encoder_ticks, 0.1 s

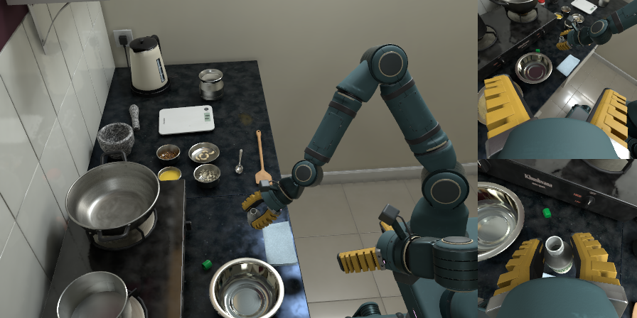R joints 24 25 27 128 34 -25 99, 582 -175 151, 76 13 -64, 38 -89 27, 35. L joints -15 -19 -6 129 30 39 109, 399 114 389, 48 -66 -58, -82 -57 -3, 87. Torso joints 145. Camera 660 602 1073, -4 -74 -67, -100 7 -2
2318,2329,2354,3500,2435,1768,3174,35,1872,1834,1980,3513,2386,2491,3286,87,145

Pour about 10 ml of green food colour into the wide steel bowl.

2176,2356,2278,3458,2566,1796,3035,30,1871,1834,1979,3513,2387,2491,3285,87,145
